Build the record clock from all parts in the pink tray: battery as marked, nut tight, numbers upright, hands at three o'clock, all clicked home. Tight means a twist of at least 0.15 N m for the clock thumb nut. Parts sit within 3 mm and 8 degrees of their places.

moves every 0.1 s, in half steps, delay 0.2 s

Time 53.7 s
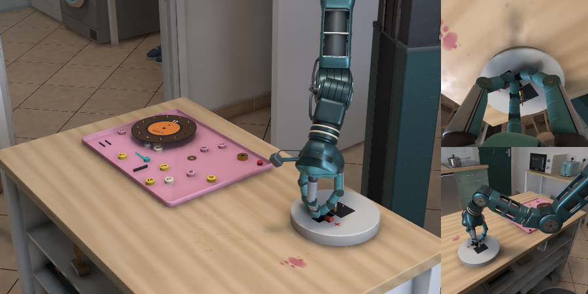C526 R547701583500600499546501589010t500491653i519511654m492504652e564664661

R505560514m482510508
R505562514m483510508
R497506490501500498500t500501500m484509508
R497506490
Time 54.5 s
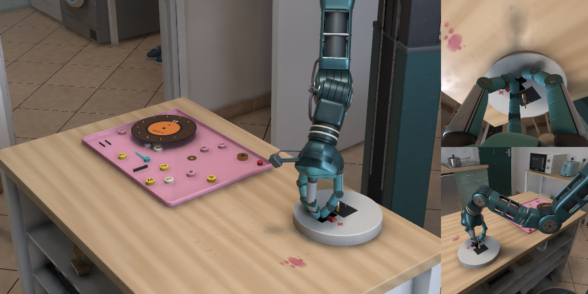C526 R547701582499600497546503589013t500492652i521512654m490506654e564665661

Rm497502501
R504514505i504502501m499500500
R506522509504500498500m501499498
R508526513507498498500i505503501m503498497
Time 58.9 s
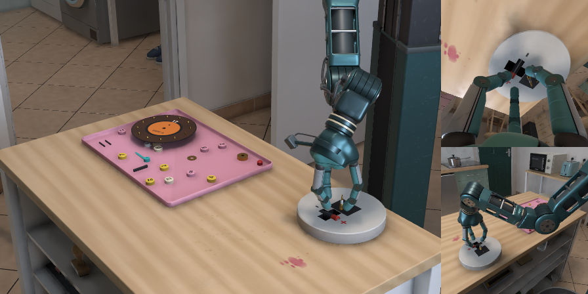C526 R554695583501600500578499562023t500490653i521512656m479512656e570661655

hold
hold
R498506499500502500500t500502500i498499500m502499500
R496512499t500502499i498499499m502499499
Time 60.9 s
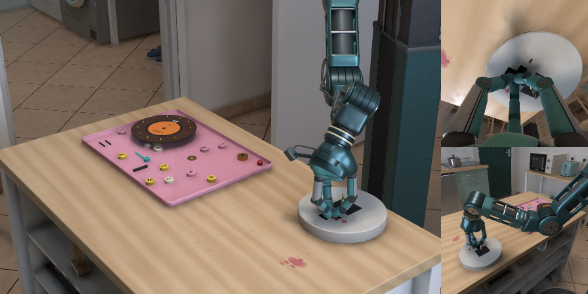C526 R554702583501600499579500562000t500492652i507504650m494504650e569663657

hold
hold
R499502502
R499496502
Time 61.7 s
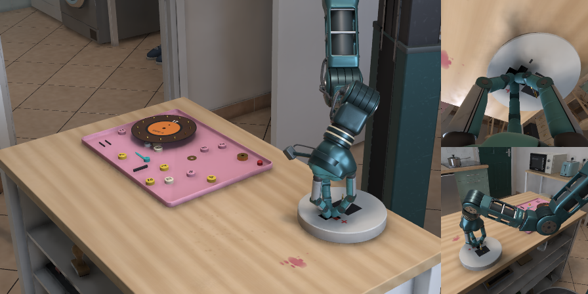C526 R553701584501600500580499560000t500492652i507504651m493504651e569663657

R500530507t500502500
R500540510i499500501
R500546510m501500501
R500548510
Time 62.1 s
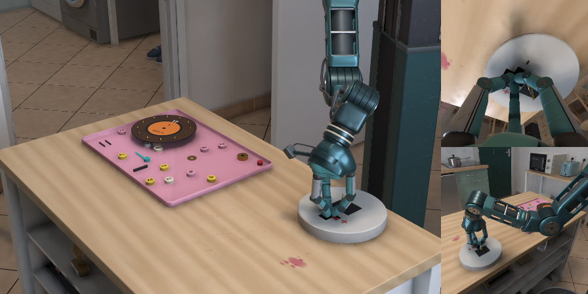C526 R554702585500600498580501560000t500492653i507504651m493504651e569663659

R500542507t500503499m500500502
R499536504
R498522499i502501501m498501501
R498512496t500504498i500500499m500500499
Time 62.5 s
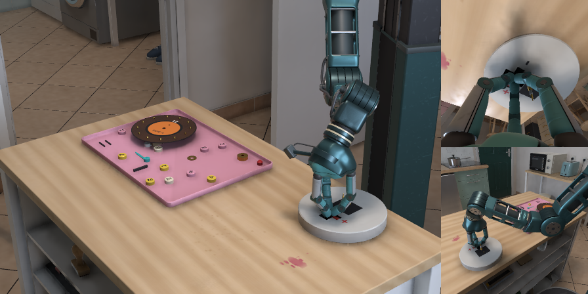C526 R554702585500600498580501560000t500492653i507504651m493504651e570664659

R496510495
hold
Rt500503498i499499500
hold
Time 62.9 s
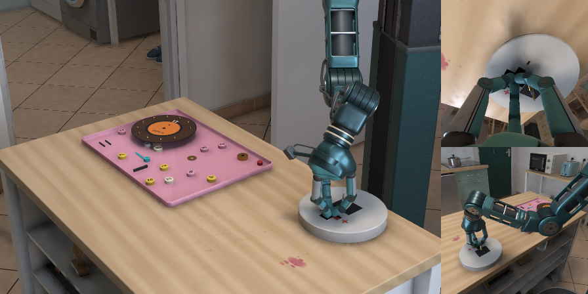C526 R554702584501600500580499560000t500493653i508504650m493504650e569663658

R500506500
R502500501
R502494501
R500484503m501499500
R500472503
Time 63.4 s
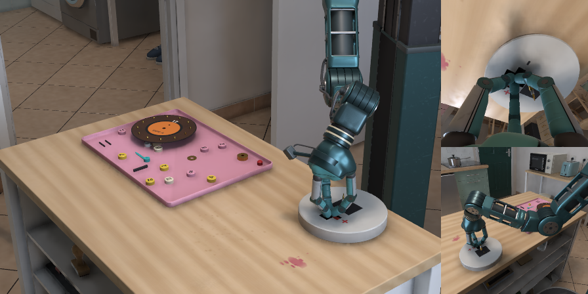C526 R554702584501600500580499560000t500493652i508504650m492505650e570663658

R500464500
R501464498t500504499
R498478499
R500492500t500504498
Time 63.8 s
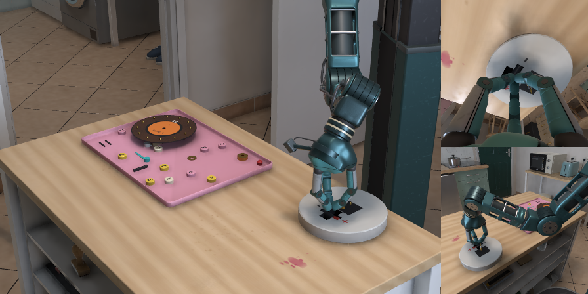C526 R554697585501600500580499560000t500493652i508505651m492505651e570662657

Rt500502500i502501502m498501502
Ri499500502m501500502
Rm502499501
R500492500i496498500m504498500e500490500
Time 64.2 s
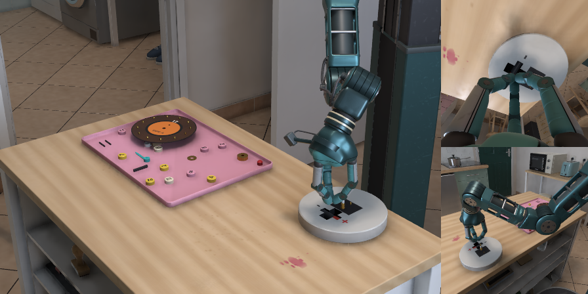C526 R554694585501600500580499560002t500493653i509505652m491505653e570662656

R500480500t500503498i499499499m501499499e500478500
R500464500t500507497i495497497m505497497e500464500
R500452500e500456497
R500444500e501452496
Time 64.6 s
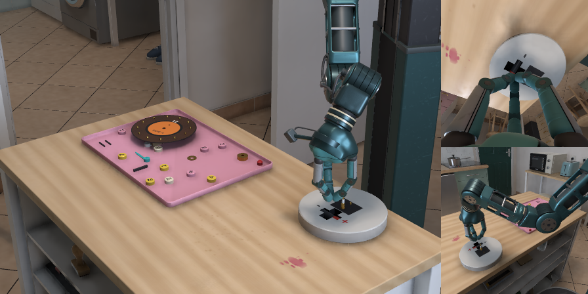C526 R554690585501600500580499560000t500493653i508505653m492505653e570658656

R499450502e500454497
R499456502t500505497e500456500
R499456502e500456500
R500456500e500456500
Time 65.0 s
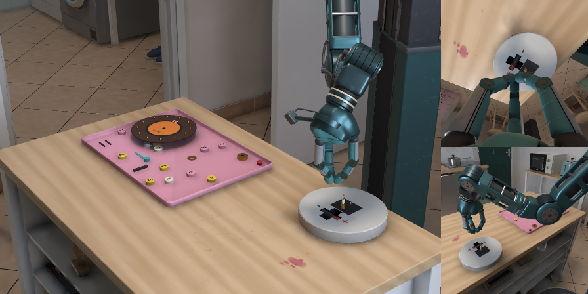C526 R554680585501600500580499560000t500494653i508504652m492504653e569648656

R500456500i496498498e500456500
R500460500e500456500
R500458500m504498498e500456500
R500460500e502456501
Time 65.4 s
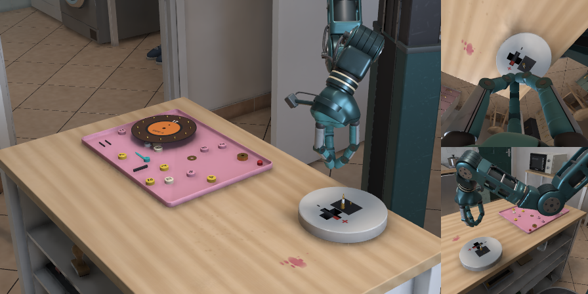C526 R554671585501600500580499560000t500494653i508504652m492504653e569639656

R500468500e500458503
R500484500e500474503
hold
hold
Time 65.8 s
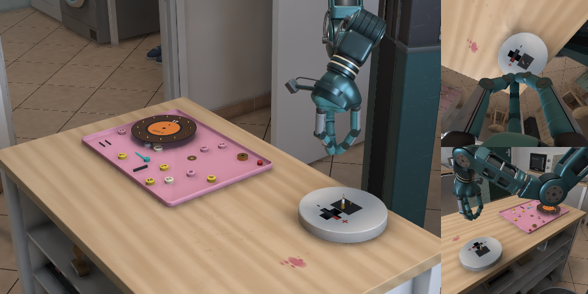C526 R554664585501600500580499560000t500494653i508504652m492504653e569631656

R500498500
Ri497498498
R499498502
R475506531500506500500t500504498
R439516572500514500500m503498498
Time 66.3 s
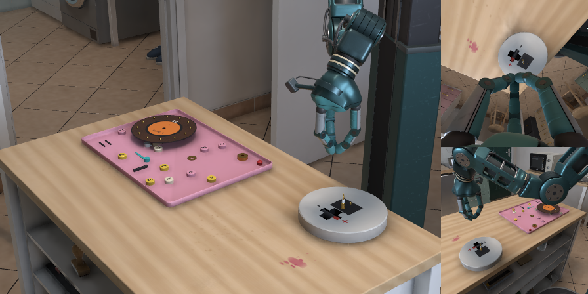C526 R554664585501600500580499560000t500494653i508504652m492504653e569631656

R414522600500518500500
R408522608500520500500
R409522607502520501500t500504497
R412524606502520501500m503498498
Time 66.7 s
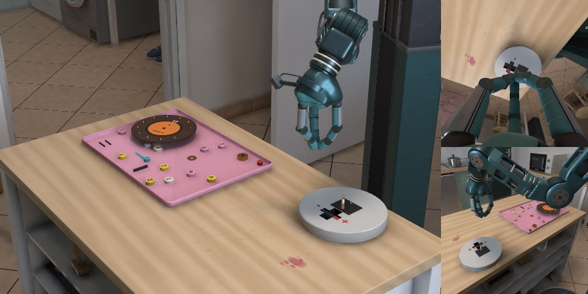C526 R541667599501600500585500552000t500494653i508504652m492504652e564639669

R411524604502518501500
R411524604502520501500
R410524605502520501500
R410524605502520501500
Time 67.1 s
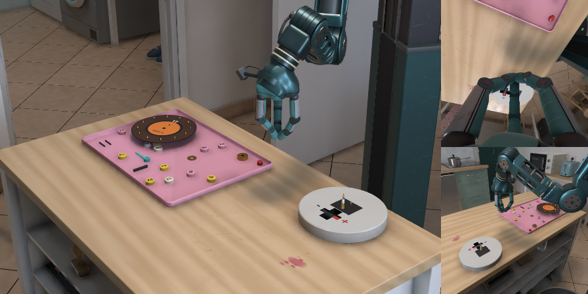C526 R523672621501600500592499540000t500493652i508504652m492504652e561645684

R410522605500518500500
R410522605502520501500
R410524605502520501500
R411524604502520501500
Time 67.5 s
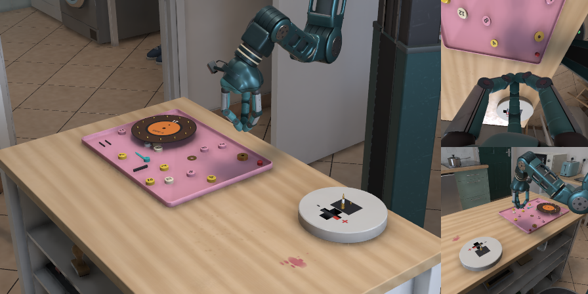C526 R505677642501600500596499527000t500493652i508504652m492504652e559647694

R411524604502520501500
R410522605502520501500
R410522605500518503500
R409522604500518503500
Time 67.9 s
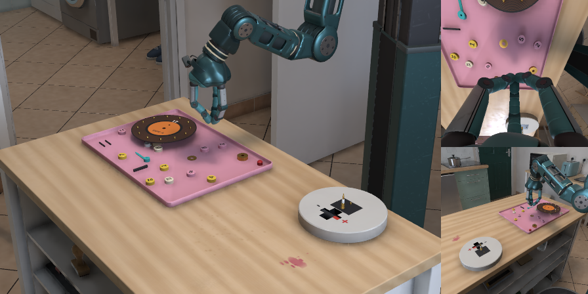C526 R486682664501600500599499513000t500493652i508504652m492504652e555647699

R410524605502520501500
R410522602502520501500
R426534587502516501500
R447550563502512501500
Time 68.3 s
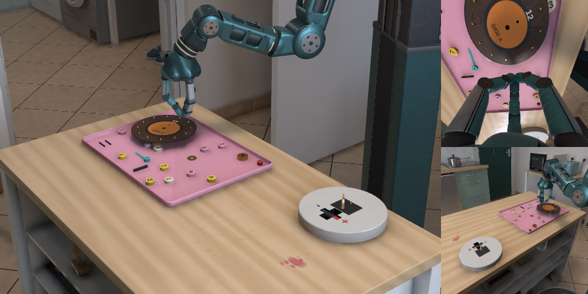C526 R468687686501600500600499499000t500493652i508504652m492504652e545644702

R471544533i498499498
R489522512500504503500t500504498
hold
hold
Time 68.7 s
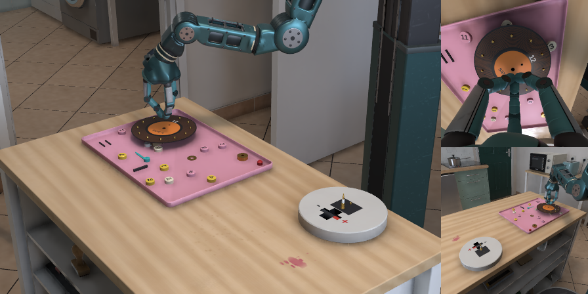C526 R458695697501600500600499492000t500493652i508505652m492504652e540643704

hold
Ri497498499
Rt500502499i499499500m501499499
Rt500483505i516509505m484509505
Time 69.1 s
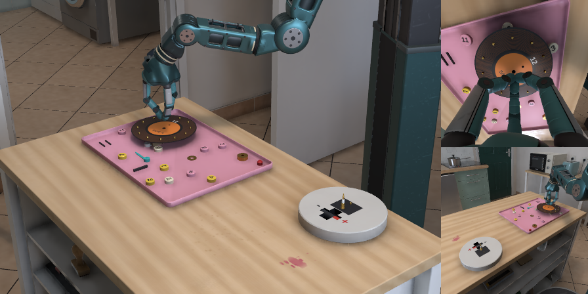C526 R458695697500600500600500491000t500493652i508505651m492504652e541643704

Rt500444506i546527506m455526506
Rt500415492i574543493m428542494
Rt500425482i563536486m428542480
Rt500452477i546527478
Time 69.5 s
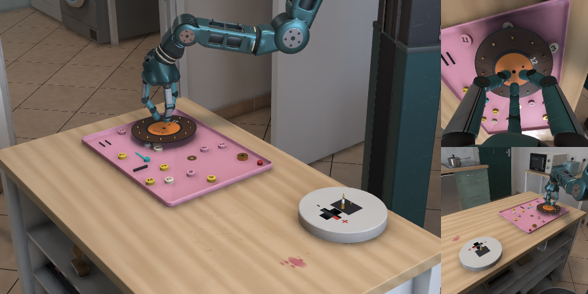C526 R458695697500600500600500491067t500457660i536521659m465520659e541643704

Rt500478486
hold
Rm498501498
hold
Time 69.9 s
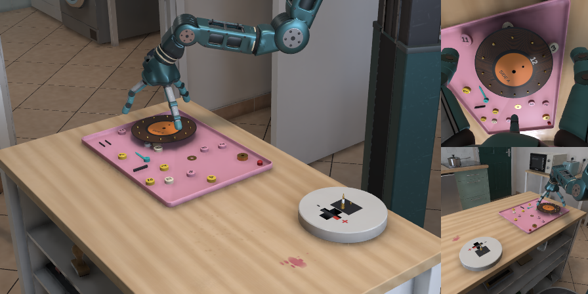C526 R458695697500600500600500491148t500398641i593554639m406555639e541643704

Rt500500498i500500499m501500499
hold
R500502500t500508506i496498502m504498502
R500514497t500506505i495497503m505497503
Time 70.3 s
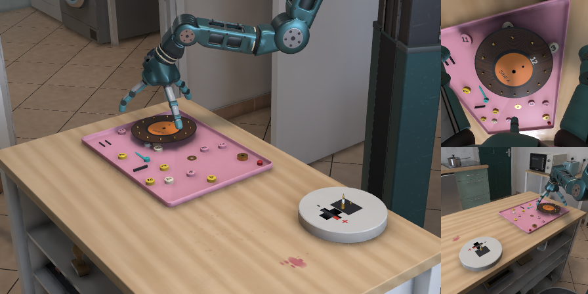C526 R458695697500600500600500491148t500391636i595555637m405555638e541643704

R501526496t500505504i495497503m505497503
R501534496t500500499i499499501m501500501
R501536498t500504502i495497504m504497503
R500534500t500501501i498499501m502499501
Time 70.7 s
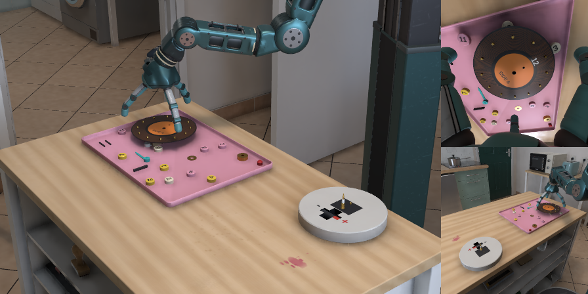C526 R458698696500600500600500491148t500398640i590552640m411552640e541643704

R500526500t500501501i496498503m504498503
R500518500i500500499m500500499
R500510500
R500506500m499501499
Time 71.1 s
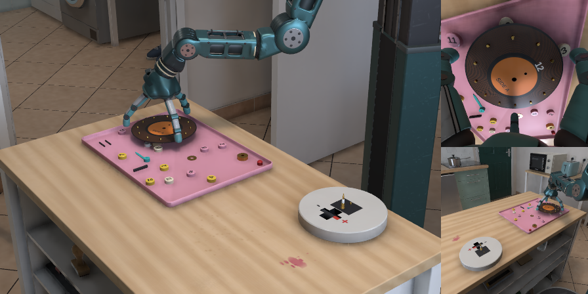C526 R458705696500600500600500491148t500399641i587550642m413550642e541643704

hold
hold
Rt500499500i501500500
Rt500505504i496498504m505497504
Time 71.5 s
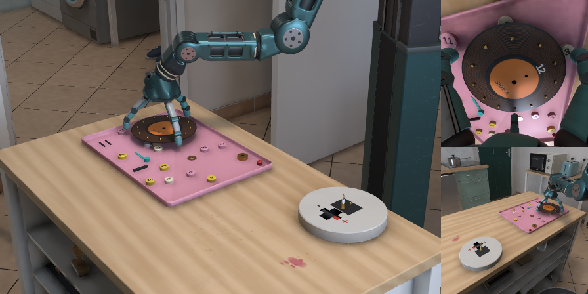C526 R458706696500600500600500491148t500399641i587550641m412551641e541643704

Rt500510508i491495508m510494508
Rt500511508i490494508m511494508
Rt500510507i489494508m511494508
Rt500499499i497498502m501499501
Rt500504500i491495504m507496503
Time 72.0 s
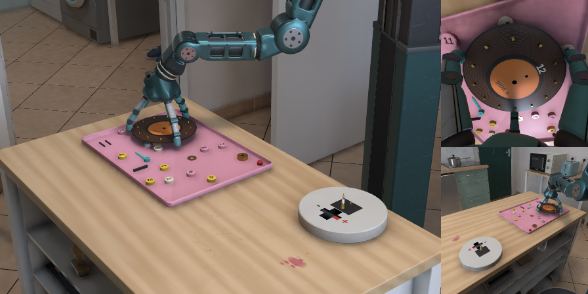C526 R458706696500600500600500491148t500407648i582547647m420546648e541643704

Rt500509502i484491506m514492505
Rt500514505i481489507m519489507
hold
Rm517490506
Ri482489507
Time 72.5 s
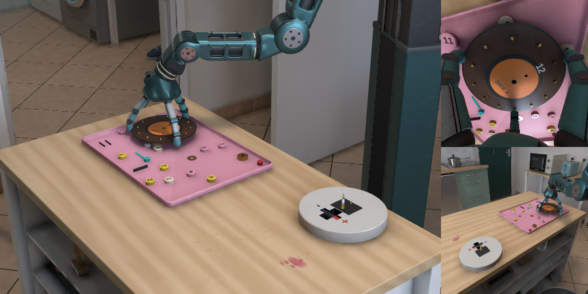C526 R458706696500600500600500491148t500407647i580546648m421546648e541643704

Ri482489507
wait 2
R500496500
R500486500
R502460497500500500500
R510438490500502500500t500514505i483489507m515490506
R531434468500504500500t500516506i481489507m519489507
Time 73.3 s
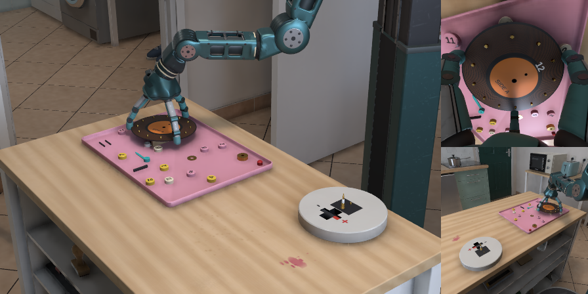C526 R458702696500600500600500491148t500413650i571541652m428541651e541643703

R553446445500506500500t500511505i486492505m514492505
R569468429500506500500t500489497i505503497m496502497
R550488450t500490497i510506495m491505495
R520500480500502497500t500498497i510506495m492505495
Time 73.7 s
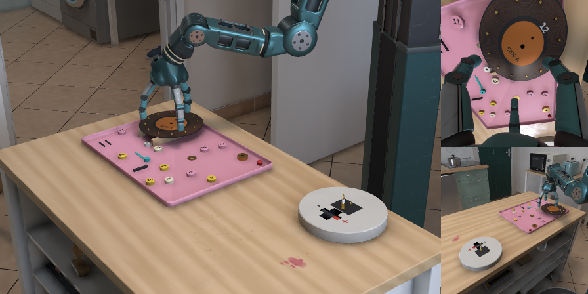C526 R468691687500600500599500487120t500424655i556532657m444532657e548645701

Rt500510500i502501498m498501498
Rt500510501i496498501m505497501
R497500500500500500500t500504500i499499500m500500501
Rt500501500m499501500
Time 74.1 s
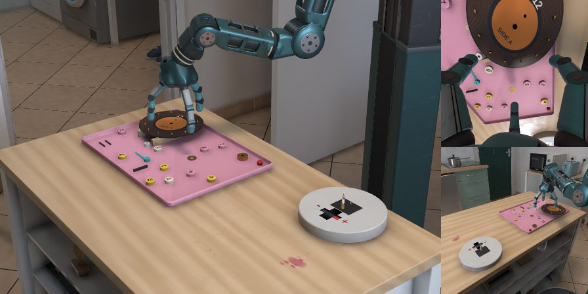C526 R470691684501600500599499487130t500426653i564537653m438536653e549646701

hold
R498502506500510500500t500495500i505503499m494503499
R489506529500544500500t500489500i510506500m490506500
R481510546499576502500t500485497i513508497m487508497
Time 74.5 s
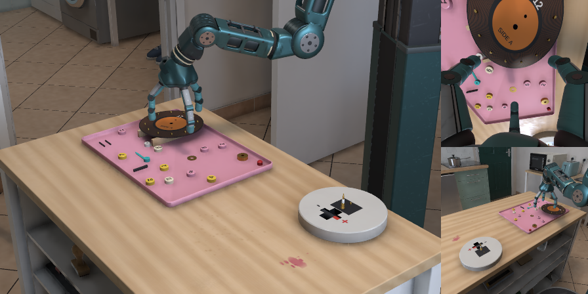C526 R470691684501600500599499484132t500425653i564537653m436537653e549645701

R481510543499592502500t500483493i514508493m486508493
R486508529500594500500t500483490i514508490m485508490
R490504517502596501500t500483487i516509488m484509488
R492500514499596504500t500485489i514508490m486508490
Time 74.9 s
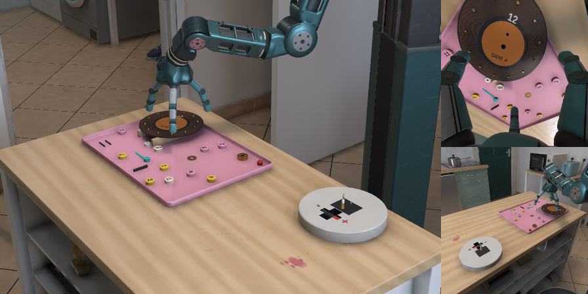C526 R467693692500600499573499432148t500405646i581547647m419547647e542643699

R496496512493592520500t500492493
R498490513488586533500
R502484511482584541500t500500499
R502476511476584542500
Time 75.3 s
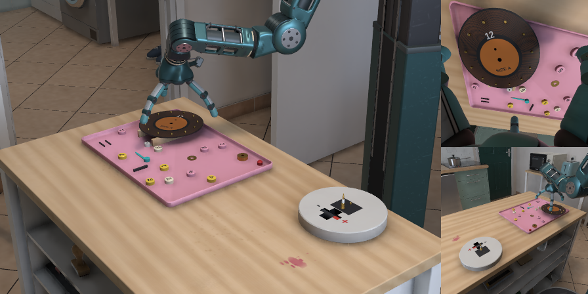C526 R466693694491600498524500403148t500391636i594554638m406554638e538641698

R500476510470582540500
R498478509464580538500
R497480510458578536500
R498482509452576534500
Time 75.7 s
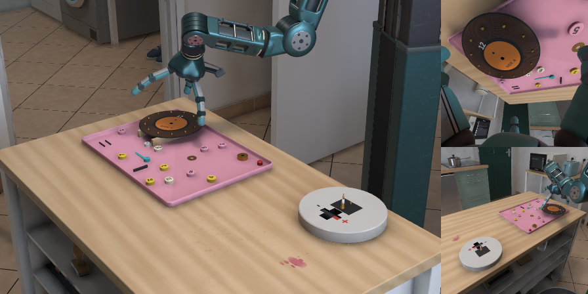C526 R465688697460592495469482407148t500391635i594554638m406554637e544644700

R498484509446574530500
R498486509442574525500
R497490510441574513500
R497496508439574502500
